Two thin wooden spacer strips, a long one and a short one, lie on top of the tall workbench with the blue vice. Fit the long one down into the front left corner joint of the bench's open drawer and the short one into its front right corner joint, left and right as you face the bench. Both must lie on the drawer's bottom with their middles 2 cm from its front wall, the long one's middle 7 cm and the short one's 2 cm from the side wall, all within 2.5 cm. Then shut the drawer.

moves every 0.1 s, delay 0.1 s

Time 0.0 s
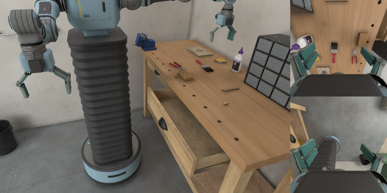C533 R418584385500600500404500471120e402545439 L614582535500600500404500471119e555518546

hold
L500500498499500500500
L500502492496501500500
L500505481491502499500
L499507468485502499500
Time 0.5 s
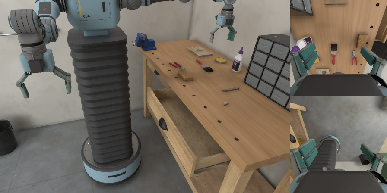C533 R418584385500600500404500471120e402545439 L614583531500600494404499472119e555518546

L499507454479502498500
L498505443473501498500
L498499433467499498500
L499491429463496498500
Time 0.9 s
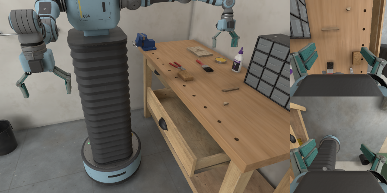C533 R418584385500600500404500471120e402545439 L613586507502591459403491476119e555520548

L501482427460491499500
L504473431458485502500e499513509
L508469442459480505500e499514509
L513470453460474509500e498517511
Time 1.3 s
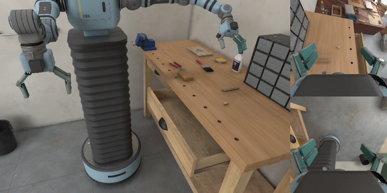C533 R418584385500600500404500471120e402545440 L614576478513556418410472467119e555524551

L516477468465469515500e497519511
L517491482471467522500e497520512
L514507492478466528500e497520511
L507527501489467531500e497521508
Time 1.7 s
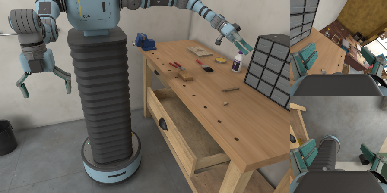C533 R418584385500600500404500471120e402545439 L620572469542530414446432450119e554531554

L498541508502471528500e496519506
L486549512513478525500
L473550513518485524500
L462545513520492522500
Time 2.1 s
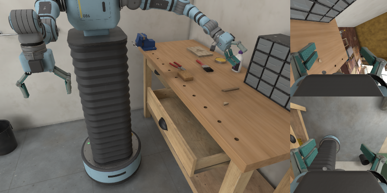C533 R419584385500600500404500471120e402545440 L615591473552558437495429430119e553539556

L467534517523495515500
L487518526525496504500
L505505532526495495500
L514496534524493491500
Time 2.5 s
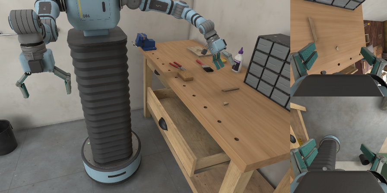C533 R418584385500600500404500471120e402545440 L608601483551579466507457410119e552543555

L516491532520492490500
L513490528516492491500
L509489522512493493500
L506491515509494495500
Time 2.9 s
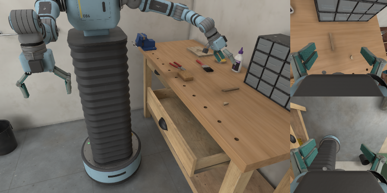C533 R419584385500600500404500471120e402545440 L614597494562578490513478403119e552545554

L504494509505496496500
L503497504
hold
hold
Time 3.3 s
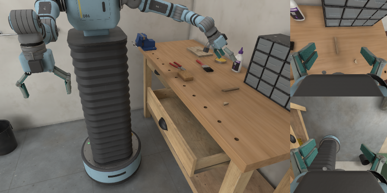C533 R418584385500600500404500471120e402545440 L615596496564576496515482403119e552547553

hold
hold
R499504500e500504500 L499503500e500505500
R499510500e500511500 L499510500e500512500
R500518500e500519500 L500518500e500519500
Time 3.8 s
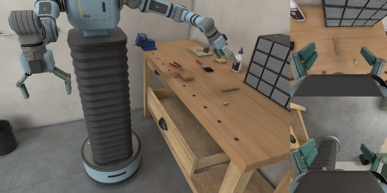C533 R418586385500600500404500471120e402547440 L614598496565576496516482403119e552549553

R500523500e500523500 L501523500e500524499
R500526500e500525501 L500526500e499527499
R500525500e500524501 L500524500e499526499
R500522500e500522500 L500522500e500523500
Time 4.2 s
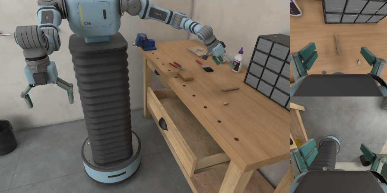C533 R418597385500600500404500471120e402557440 L615609496565576496516482403119e551560552

R500520500e500521500 L499520501e500521500
R499520501e500521500 L499520501e500521500
R499520501e500521500 L500519500e500521499
R500519500e500519500 L500518500500500500500e500520499
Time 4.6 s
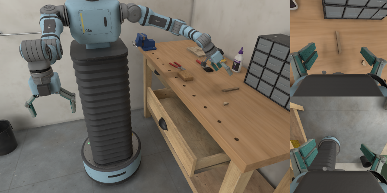C533 R418606385500600500404500471120e402566440 L615618496565576496515482403119e551569552

R500519500e500519500 L499519500e500520500
R500514500e500516499 L500514500e501515501
R500507500e500511499 L500508500e502509501
hold
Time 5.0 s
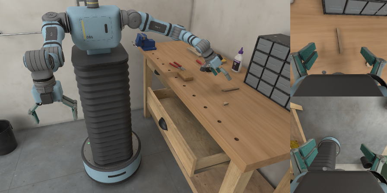C533 R418612385500600500404500471120e402573440 L615624496565576496516482403119e552575553

L500499501
hold
hold
L505503498502498503477
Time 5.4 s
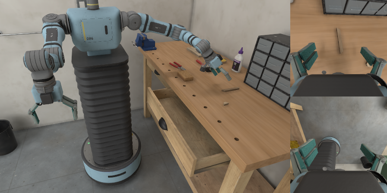C533 R418611385500600500404500471120e402573439 L615624497565576496516482403119e552575553

L510505495504496506460
L514509491506494509460
L516511489507494511460
L513514489506495510460
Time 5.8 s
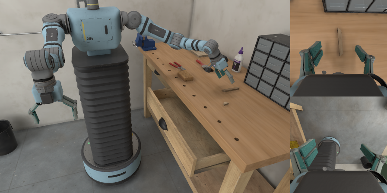C533 R419611385500600500404500471120e402573439 L620626495555583505523491403085e549585540

R499501500 L511515493505497506465
L508513497503499502500
L506512500
L505512502
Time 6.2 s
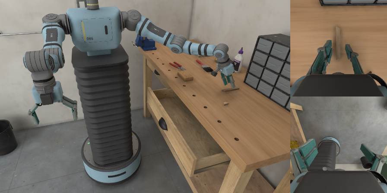C533 R418612385500600500404500471120e402573440 L625633492546588512527499404039e548583518

L505513501
L504513501
L503511500
L502507500
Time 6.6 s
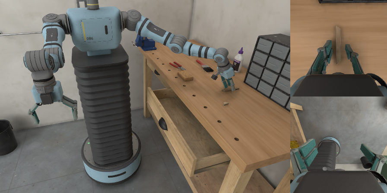C533 R418612385500600500404500471120e402573439 L626638493547587512527499404040e547581515

L500503499500500499500
L501503500
L501503500500500500460
hold
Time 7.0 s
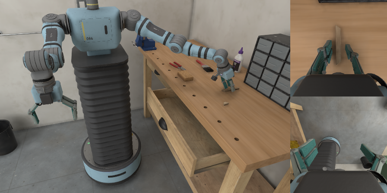C533 R418612385500600500404500471120e402573439 L626638493548587513527499404039e547581514

hold
hold
hold
hold
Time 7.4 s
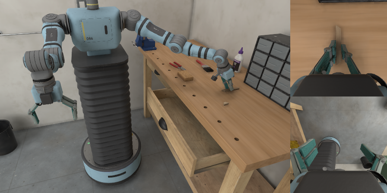C533 R418612385500600500404500471120e402573439 L626639493548587513527499404014e547581514

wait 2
L499494500
L497485501499500499500
L496478501
L495477502499501500500
